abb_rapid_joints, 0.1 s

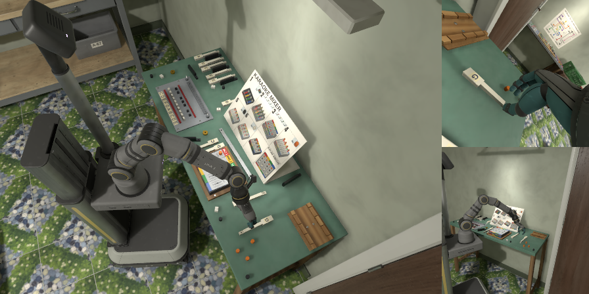R joints 7 30 -9 93 -39 41 80, 536 -200 89, 0 0 -100, 38 -93 0, 27, tips 13 19 104, 20 59 105, 5 59 105. Torso joints 502. Base. Camera 401 -559 1247, 3 51 -86, 100 -5 1
MoveAbsJ [7.1,29.7,-9.1,92.9,-38.7,41.2,79.8], vmax, fine, tool0;
g_MoveTo 27.5;
Set_thumb [12.5,19.2,104.4];
Set_index [20.1,59.3,105.5];
Set_middle [5.5,59.2,105.4];
Set_torso [502.4];
Set_base [0.0,0.0,0.0];

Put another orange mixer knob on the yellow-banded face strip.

MoveAbsJ [11.6,36.9,-9.4,83.2,-35.6,43.0,77.2], vmax, fine, tool0;
g_MoveTo 27.9;
Set_thumb [12.7,18.8,104.5];
Set_index [20.1,59.4,105.5];
Set_middle [5.5,59.3,105.4];
Set_base [0.1,-0.1,0.0];
